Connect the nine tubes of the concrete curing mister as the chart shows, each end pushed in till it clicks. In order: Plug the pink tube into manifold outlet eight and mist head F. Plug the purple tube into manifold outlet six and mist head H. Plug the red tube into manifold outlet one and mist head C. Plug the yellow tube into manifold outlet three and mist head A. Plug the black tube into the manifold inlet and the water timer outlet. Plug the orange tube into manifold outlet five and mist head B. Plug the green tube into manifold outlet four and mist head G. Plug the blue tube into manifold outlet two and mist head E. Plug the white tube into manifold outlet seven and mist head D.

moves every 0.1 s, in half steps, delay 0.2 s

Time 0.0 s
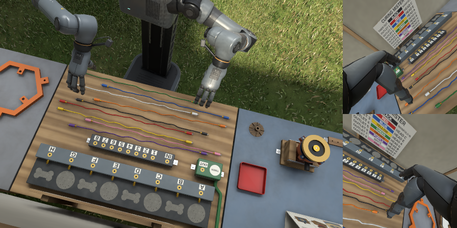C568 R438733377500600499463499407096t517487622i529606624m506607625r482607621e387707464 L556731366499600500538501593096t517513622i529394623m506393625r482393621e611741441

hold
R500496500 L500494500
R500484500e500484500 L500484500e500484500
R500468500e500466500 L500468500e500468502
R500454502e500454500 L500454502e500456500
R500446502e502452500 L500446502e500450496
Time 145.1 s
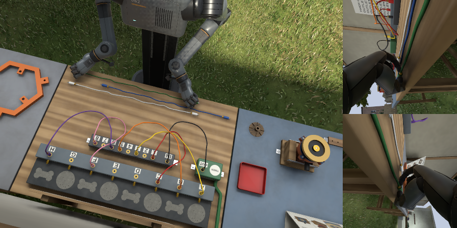C568 R401807430427566520458480412005t517531607i525561609m506544575r487541567e435741522 L562809389572566478511521597004t517468608i525440609m506456575r487460567e586748484

R500506502t500498500i500499500 L502508502502500500500t501496497i500506496m500500499r500500499
Rt501504498i500495497m500500498r500500498 Lt502489494i499511493m500500497r500500497
Rt502511495i499489494m500500497r500500497 L500506502t503484492i499515491
R500504502t502516492i499486491 Lt502486494i499514492m500500497r500500497
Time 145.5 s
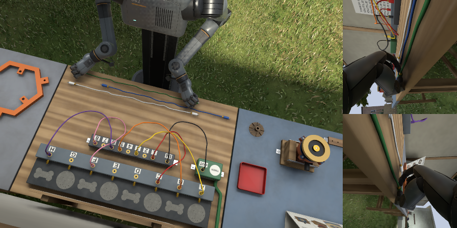C568 R401807429427566519458479412004t517531608i525559609m506544575r487541567e435741522 L562809388572566478511521597002t517468607i525442608m506456574r487460566e586748484

Rt502514494i499486492m500500497r500500497 L500504502t503485494i499515492m500500497r500500497
R500502502i499485491m500500497r500500497 L500502502m500500497r500500497
R500494498t504514494i499484491m500500497r500500497 L498494498m500500497r500500497
R501482492m500500497r500500497 L496484494i499515490m500500497r500500497
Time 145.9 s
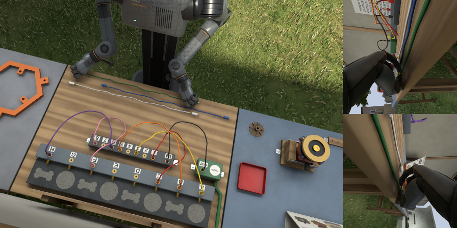C568 R401807429427566519458479412001t516534606i525558608m506544571r487541563e435741522 L562809388572566478511521597000t516466606i525442608m506456570r487460562e586748484

R501466484t504513494i499486491m500500497r500500497 L491466487t504488494i499514491m500500497
R504454476t503508496i499490494m500500497 L485452481t503492496i499510494m500500497r500499497
R504440462498500494500t502506498i499492496m500500497r500501497e497510490 L478436473504502506500t503495498i500507496m500500497
R503428448497500488500m500500497e495516484 L472428464509504515500
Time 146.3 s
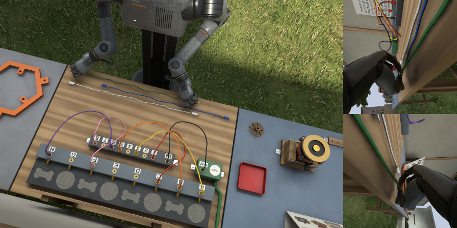C568 R401802427427566520458480412000t516534607i525557609m506544567r487541560e435741522 L560804387572566478511520597000t516466607i525443609m506456566r487460559e585748484

R504426440495498480500e498524476 L466428462515508521500t502494497i499508495m500499498r500499499
R506432436496496472500m500501498r500501499e498532466 L463434459516510527500t502492496i499510494r500498499
R507438430494496466500i499492495e493540451 L459440457518510529500t502490496i499511493
R505442426494498466500t503509496i499490493 L457446455518508529500t503488495i499512492e466542442
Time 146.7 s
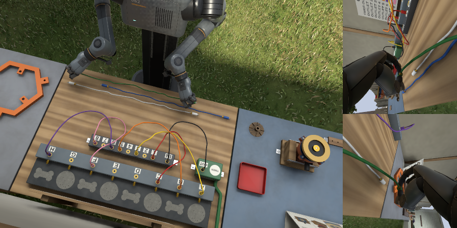C568 R402790418434573518457482412001t516533607i525557609m506544564r487542557e435745519 L554791380565574481512515598001t517467607i525443609m506456564r487459557e581751484

R505448422494498466500t503510495i499489492 L453452453518508529500t504487494i499514491e484548413
R505454418494496466500t503509496i499490493 L449456451518510529500t504488495i499513492e493546395
R507460416492496465500t502507497i499492495 L445460450520510531500t504487494i499514491e491540385
R508464414492498465500t503509497i499490494 L445464450520510531500t504485493i499515490e490530383
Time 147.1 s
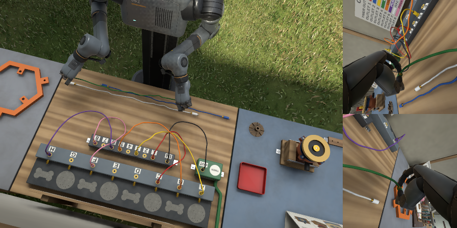C568 R404778402454588513455490411001t516533607i525557609m506545563r486543557e433755505 L544780371546588488516505599001t516467607i525443609m506455563r486457556e574759472

R506468414494498466500t502508497i499491494 L441468450518510529500e489520385
R506472412494496466500i499490494 L439474448518510529500e485510391
R506478410492496465500i499491494 L439478446518510531500e476504404
R506482410492498465500i499490494 L439482446518510531500e478498410
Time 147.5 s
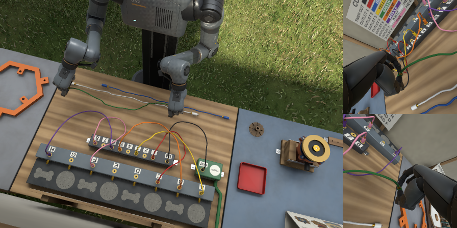C568 R407769381481598507456498410001t516533607i525557609m506545563r486543557e430763482 L529771359522598500525495597001t516467607i525443609m506455563r486457556e572766447

R506486410492498465500t503510496i499489493 L437486448518510531500e488490413
R506488410492496467500t503512495i499487492 L437490448518510531500e485486423
R506492408492496467500t504514493i499486490 L437496446518510531500e486484433
R504498408492498465500t504515493i499485489 L435500446518508531500e484482439
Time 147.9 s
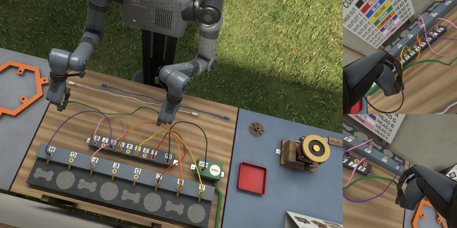C568 R409766364504600503459504409001t516533607i525557609m506545563r486543557e430765460 L517768349503599512533488594001t516467607i525443609m506455563r486457556e568766427

R504502408492498465500 L435506446518508531500e490480441
R506508410492498465500 L435512446518508531500e485480447
R506514410492498467500e488472441 L437520448518508531500e481480453
R504518410492498467500e486468445 L439526450518508531500e485478455
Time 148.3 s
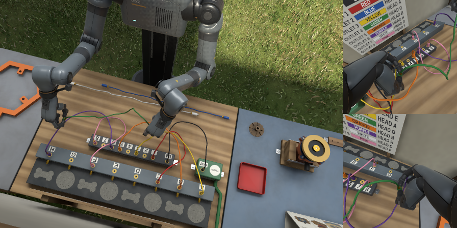C568 R411765341532595498464511407001t516533607i525557609m506545563r486543557e429760442 L500768337480594528544483588001t516467607i525443609m506455563r486457556e565762412

R502526414492498467500 L441534450518508531500e481478459
R503536416492498467500 L443544452518508531500e483476459
R503548420494500472500 L449558457516508527500e482476461
R503556426493500480500 L456568461513506523500e476478466
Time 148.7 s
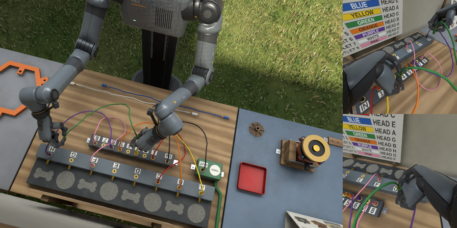C568 R414769322555583496470515406001t516533607i525557609m506545563r486543557e427753428 L486773326462582543554481582001t516467607i525443609m506455563r486457556e561757401

R501560446497502490500 L466570472507502514500e486480473
R498560468 L479566483e495486482
R497548486 L493554491
R496536496 L498540498
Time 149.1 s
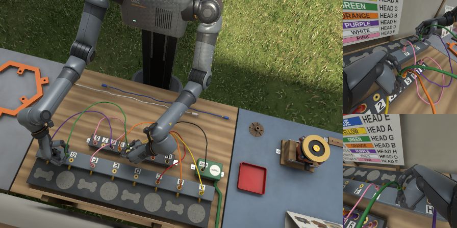C568 R415780307567574495474517405001t516533607i525557609m506545563r486543557e426744416 L477786319454572552560482578001t516467607i525443609m506455563r486457556e557751393

R496522500 L500524502t504485494i499515491
R498512502t504511495i499488491 Lt503490496i499511494
R498506502t503506498i499492494r500501499 L500506500t502493497i499509495
Ri499492495 Lt502492497
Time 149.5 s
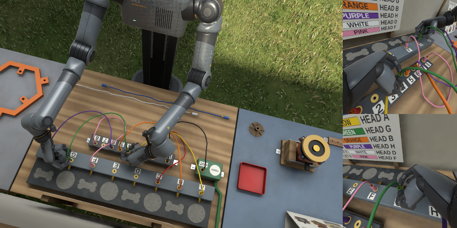C568 R415786306566575494473516405001t516533607i525557609m506545563r486543557e426741413 L476792318454572551560483578001t516467607i525443609m506455563r486457556e555750392

Rt503506498
hold
hold
R502502500498500496500 L502502500500500502500
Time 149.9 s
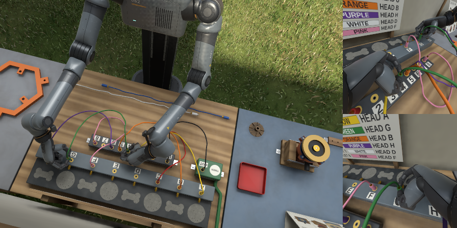C568 R415787306566575494472516405001t517533607i525557609m506545563r486544556e426742414 L476793318454573551559483579001t515467607i525443610m506455563r486457556e555750392

R502504500496500494500 L502504500
R502506500497500492500t502505498i499493495r500499501 L500506500502500502500t503493498i500508496
R502506500497500492500
L500502500
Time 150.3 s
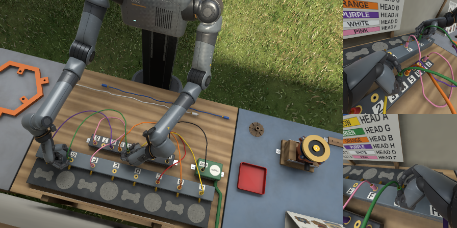C568 R415787306567574493473516405002t517533607i525557609m506545563r486544556e426742414 L476793318453572551559483579001t515467607i525443610m506455563r486457556e556751392

L500502500t502492497i499508495
Lt502491496i499510494
Ri500494496 Lt502490496i499511494
Rt502505499 Lt503488495i499512493
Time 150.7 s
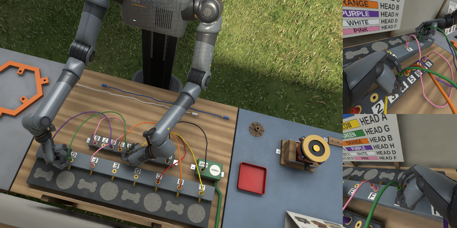C568 R416788306570571492473515405002t517532607i525557609m506545563r486543557e426742414 L476794319453572551560483579001t516467607i525444610m506455563r486457556e555750392

R500502500498500498500 Lt503487495i499513492
R500502500496500498500 L498502500500500498500t504486494i499514491
R500506500 L498506500
R500508500 L500508500
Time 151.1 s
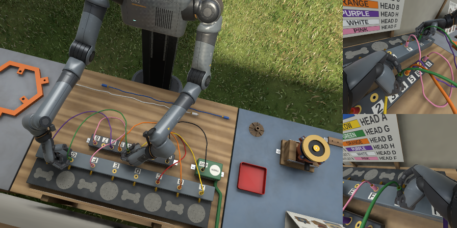C568 R416788306570571491473514405002t518532608i525557609m506545563r486543557e426742414 L476794319453572551559483579001t515467607i525444610m506455563r486457556e555750392

R500510500 L500508500502500500500
R500510498t501506498 L500510500
R500510498t501508497i499492495 L500510498
Rt501509497i499491495
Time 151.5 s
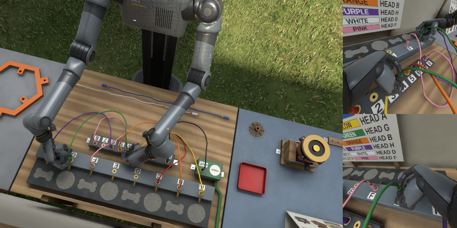C568 R416789306570571490473513405002t518532608i525557608m506545563r486543557e426742414 L476795319453572552559482579001t515467607i525444610m506455563r486457556e555750392

Rt502510496i499490494
Rt502511495i499489493
Rt503512495i499488492
Rt503515493i499485490 Lt505483491i499517488
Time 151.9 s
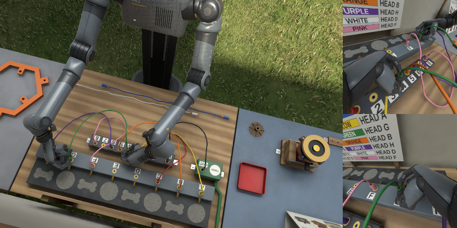C568 R416790306570571490473513405002t517533607i525557608m506545563r486543557e426741413 L476795319453572552559482579001t515467607i525444610m506455563r486457556e555750392

R500510500t504517492i499483488 L500510500t505481490i499519486
R500512500t504518492 L500512498t505480490
R500512500i499482488 L502514498
R498514500 L502514498
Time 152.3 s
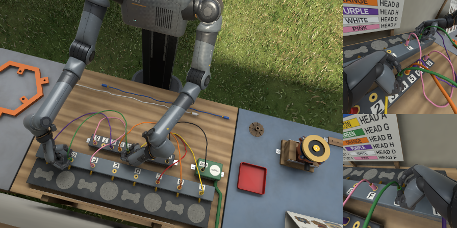C568 R416790306570571490473513405002t517533607i525557608m506545563r486543557e426741413 L476796319453572552559482579001t515467607i525444610m506455563r486457556e554750392

R498516498 L500516498
L500516498e508498497
R500518500 L502518498
R500520500 L502520496
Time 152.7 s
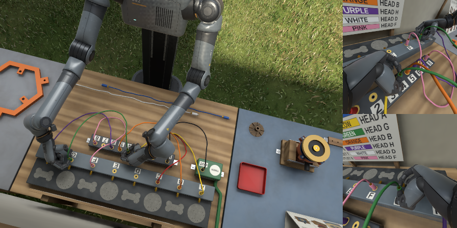C568 R416790306570571490473513405002t517533607i525557609m506545563r486543557e426741413 L476796319453572551559482579000t515466607i525444610m506455563r486457556e554750392

R500526500 L500526498
R500530500 L502530498e504498496
R498534500502498500500 L502534498
R498536498 L502534496
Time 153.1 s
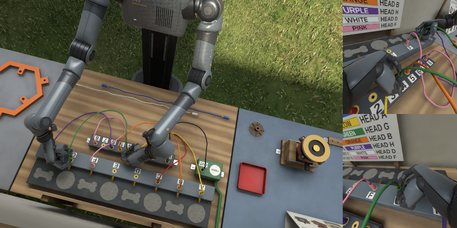C568 R416791306570571489473512404002t517533607i525557609m506545563r486543557e426741413 L476797319453572551559483579001t515467607i525444610m506455563r486457556e555749391

R498534498504500500500t503519491i499483489 L502532496
R498528498504500500500
R498526500
hold
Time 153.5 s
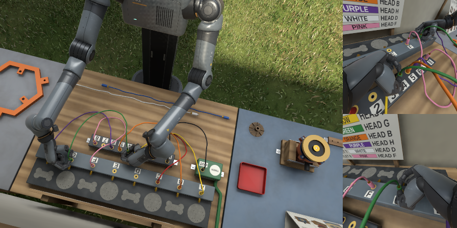C568 R416792306568572489473511404002t518533607i525557609m506545563r486543557e426740412 L476798319453572551559483579001t515467607i525444610m506455563r486457556e556749390

hold
R498518498t501512495i499488493 L502522498t505481491i499518487r500500501
R500512500t500503499i500497499 L502514498t504488495i499511492m500501504r500501503
R500506500t500499500i500501500 L502508498t502500500i500498497m500502507r500501506
R500498500t500498500i500502500 L502500498t502506501i501491499m500500506r500502507
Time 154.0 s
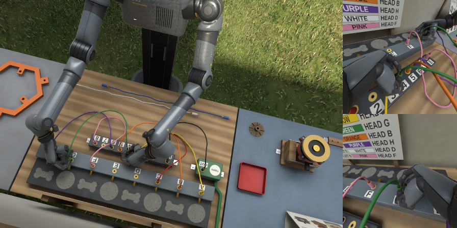C568 R416792306568572489473512405001t518533607i525557609m506545563r486543557e426741413 L476798319453572551559483579001t515466607i525444610m506455563r486457556e556749390

R498490500t500497500i500502500 L502488498t502507501i501490499m500501507
R496480500t500497500i500502500 L502476496t501507501m500500506r500501505
R490464503t500494502i500507500m500499503r500499502 L510460495t501505500i500497500
R487450509t500496501m500500506r500499505 L518444495t500501500i500500501
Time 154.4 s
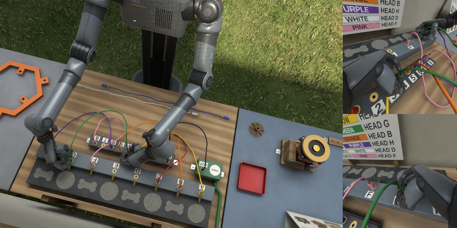C568 R415791306568572490473513405005t517530607i525559609m506545563r486543557e427742414 L476796318454572552559482579010t517472608i526435608m506457572r487459564e557749391

R490436523500500504500t500499500m500500506r500499505 L540432501498500498500t500499500
R496428538501500508500m500500506r500499506 L560424506496498494500i500501500
R506436555505500518500m500500505r500499505 L575430515491494485500
R516448565506502526500m500499505r500499504 L587444524486490475500
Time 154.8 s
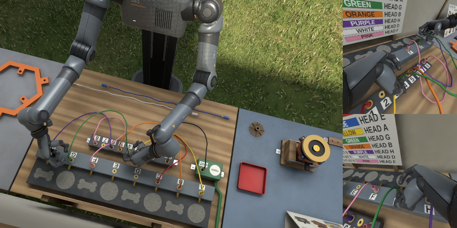C568 R413780309567574490472512405012t517527608i526566609m506545569r487541561e426745417 L483783317454573551558482579012t518474608i526434609m506457575r487459566e562749390

R521460574506504530500e500544568 L594458532484488471500
R527470578506504530500r500500501e491538574 L594466534484488471500
R529482580508502531500 L594476536484490471500
R529488580508502533500 L596482536484490471500
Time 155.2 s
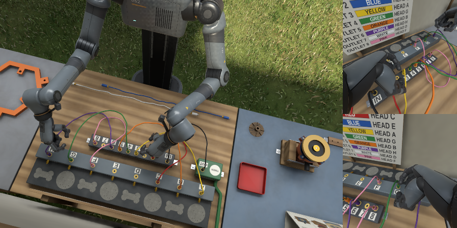C568 R415769324551586491467510406011t518527608i526566609m506544574r487540566e427754429 L502772322465585539549481585011t518473608i526434609m506456575r487459566e577751396

R531494580508502533500 L598490536484490471500
R533498580508504531500 L598494536484488471500
R533502580508504531500 L598498538484488471500
R531506582508502533500 L596502538484488471500
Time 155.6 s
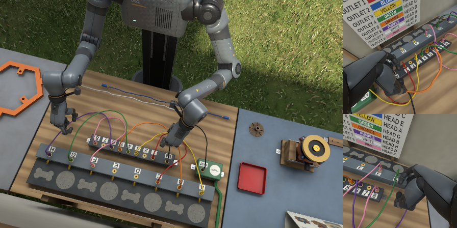C568 R421767341529596494462506408011t518527608i526566609m506543575r487540566e428761444 L523769329481595525537484591011t518473608i526434609m506456575r487459566e592750406

R531512582508502533500 L596506538484488471500
R531516580508504531500e518512567 L596508538484490471500
R531518578508504533500e518508567 L596512538484490471500
R531522578508502533500 L596516538484488471500
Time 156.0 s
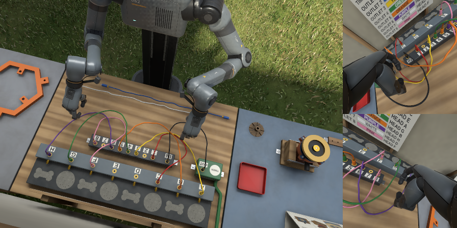C568 R426769359505600498458500409011t518527608i526566609m506543575r487540566e430764459 L545770337500599511525489596011t518473608i526434609m506456575r487459566e604747420

R527526578508502533500 L594520538484488471500
R525530578508504533500 L592524540484488471500
R525532576508504531500 L590526540482488471500
R525538574508504531500 L587532542482488471500
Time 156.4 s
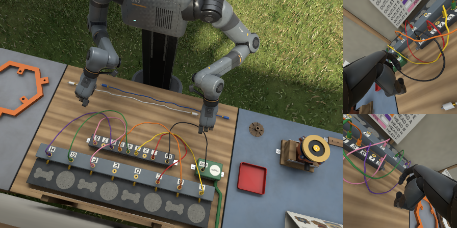C568 R431773376481598503456494410011t518527608i526566609m506543575r487540566e432765474 L566773345520598500515497599011t518473608i526434609m506456575r487459566e614742437

R525542572508504533500 L585538544484486471500
R524546570508504533500e489484545 L583546543484486471500e499476580
R520550567508504531500 L577554545482488471500
R516554563506504526500 L569558547484490473500
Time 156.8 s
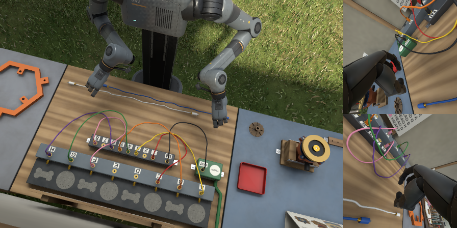C568 R436781392459591508455488411011t518527608i526566609m506543575r487540566e431762488 L586780354541591491506508600011t518473608i526434609m506457575r487459566e617737456

R515552553505502516500 L551558545491494483500
R511546543 L536554538
R508536531502500502500 L520542527
R505526518 L511530519e497494514
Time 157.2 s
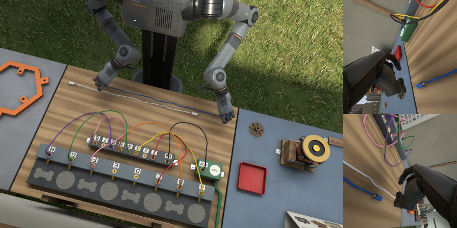C568 R439791405445582513456484412011t518527608i526566609m506543575r487540566e430759496 L600792363555582486502516599011t518473608i526434609m506457575r487459566e614733471

R501516510 L505518510
R500506504 L502508504
R500502502
hold
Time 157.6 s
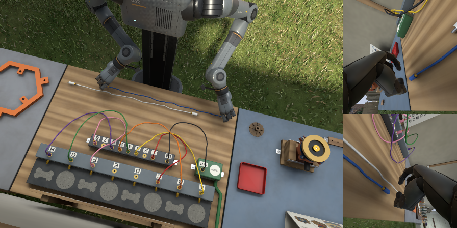C568 R440796408444582513456484412011t518527608i526566609m506543575r487540566e430757500 L602797367555582485503516599011t518473608i526434609m506457575r487459566e613732475

L500500500
hold
L500502500
R500506498502500506500 L502508500498500494500
R500514498503500512500 L502514500495500488500
R500522500505500518500 L502522498493502482500
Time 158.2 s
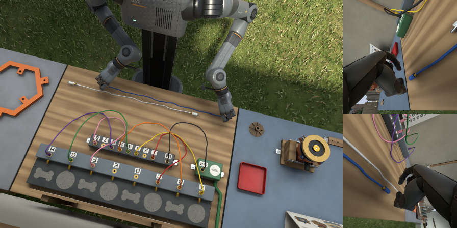C568 R440796408444582513456484412011t518527608i526566609m506543575r487540566e430757500 L602798367556582485503516599011t518473608i526434609m506457575r487459566e613732475

R500526500507500522500 L502528498493504478500
R500528500507500522500 L500530500494504476500
R500528498505500522500 L500530500493502478500
R500528500503500514500 L500528500497502486500
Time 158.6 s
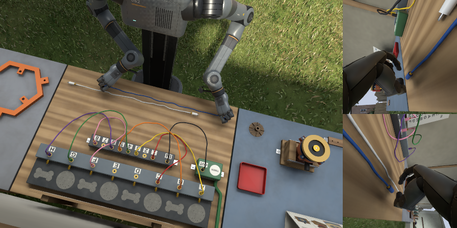C568 R440800408434574516458481411011t518527608i526566609m506543575r487540566e432759497 L603802367565574482506519598011t518473608i526434609m506457575r487459566e610736474

R500524500 L500524500
R500518500e494500494 L500518500
R500514500 L500514500
R500508500 L500508500
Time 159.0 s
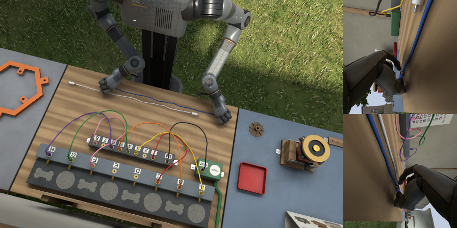C568 R439806408427566518460479411011t518527608i526566609m506543575r487540566e433761493 L603808367573565479510521597011t518473608i526434609m506457575r487459566e607740472

hold
R500504500i500499500
hold
Rt501502501i500497500 Lt502499501i500503500
R502500500t501504501i500495500 L500500500t502497501i500505500
R504496500t501504500 L498496500
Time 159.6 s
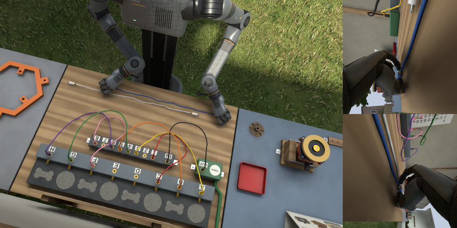C568 R439807408427566517460479411011t517528607i526566609m506543575r487540566e433761493 L603809367573565479510520597011t516473607i526434609m506457575r487459566e607741472

Ri499494500 Lt501496500i499505500
R500502500i500494499 L500502500i499505500
R500506500t500501500i500494500 L500504502i500505500
R500506500t500501500i500494499 L498506502t500501500i500501500
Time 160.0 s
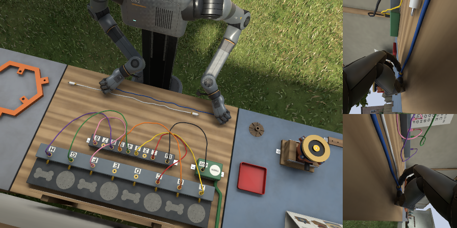C568 R440807408427566518460479411004t518531608i525561609m506543575r487540566e433761493 L603808367572566479510520597005t517470608i525440609m506457575r487459566e607741472

Rt500502499i500496498 Lt501497498i500505497m500500499r500500499
Rt501509496i499489494m500500497r500500498 Lt502490495i499510494m500500497r500500497
Rt502515493i499484490r500500497 Lt503485492i499514491
Rt503516492i499484490m500500497 L500504502t502487494m500500497r500500497
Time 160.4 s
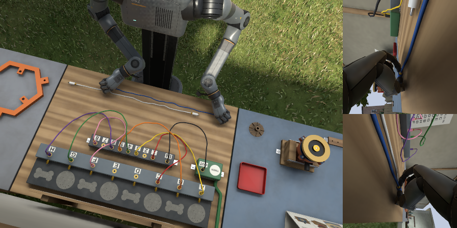C568 R440807408427566517460479411002t517532608i525558610m506543575r487540566e433761492 L603809367573565479510521597003t517469607i525442609m506456575r487459566e607741472

Rm500500497r500500497 Lt503485494i499515492m500500497r500500497
R500502502i499483490m500500497r500500497 L500502500m500500497
R500494498m500500497 L498492498i499516491m500500497r500500497e506496496
R500484494m500500497r500500497 L496482496m500500497
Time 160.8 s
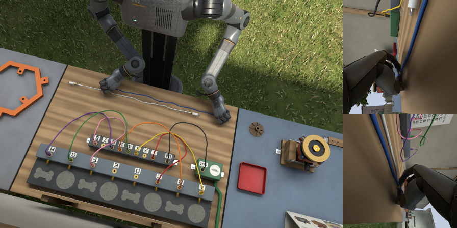C568 R440807408427566517460479411001t516534607i525558609m506544571r487540563e433761492 L603809367572565479510521597001t516467606i525443608m506456571r487459562e607741472

R503468486t503515493i499484490m500500497 L491464491t504487494i499514491m500500497r500499497
R503454478t503510496i499488493m500500497r500501497 L483450487500500502500t503491496i499510493m500500497
R506438466500498494500t502507497i499491494m500500497 L473434478504502506500t503494498i500507496m500500497r500499497
R507428456499498486500t503507497r500501498 L464422472507504512500r500499498e513496485
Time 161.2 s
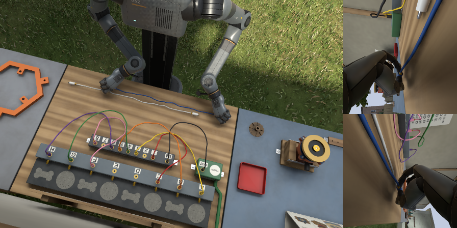C568 R440805407427566518460479411000t516534607i525557610m506544567r487540560e433761492 L602806366572566479510520597000t516467607i525444609m506456568r487459560e608740472

R507428448495498478500m500501498r500501499 L456424467513506521500t503493497i500508495m500499498e518496473
R510432443494498470500r500501499 L452432465518508527500t502491496i499510493
R510438437494498468500r500501499 L446438464520510529500t502492497i499509494m500499499
R510444435494498468500i499491495 L440444466518510529500t502493497i499508495
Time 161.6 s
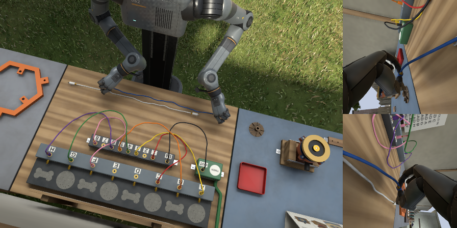C568 R441791399432571516459482410000t515533607i525557610m506544564r487542557e435763487 L595792361567571480511518598001t517467607i525443609m506456564r486458557e610739469

R511450431494498466500e524514439 L436452466518510529500t503494498
R511454427494496466500 L434456464520510529500
R511460425492496465500t502508497i499490494 L430462461520510531500t503491497i499510494e497520416
R513464423492498465500t503510496i499489493e499502422 L428466459520510531500t502490496i499511493
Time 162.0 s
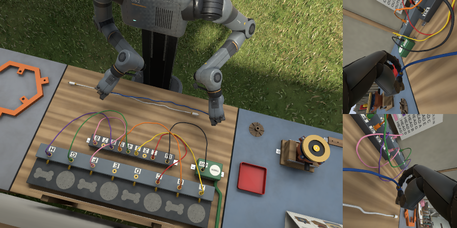C568 R444779386451586512457488410001t516533607i525557610m506545563r486543556e441766476 L583779354549586487515507599001t516467607i525444609m506455563r486457556e612742457

R513468421494498466500t503512495i499487492e466492412 L426472459518510531500t503488494i499513491
R511472419494496468500t503513494i499486491e451484415 L422476461518510531500t503486493i499514490
R509478418492496465500t504515493i499484490e455480425 L422480461520510531500t504485493i499515489
R509482416492498465500t504517492i499483488e464478432 L424484461520510529500
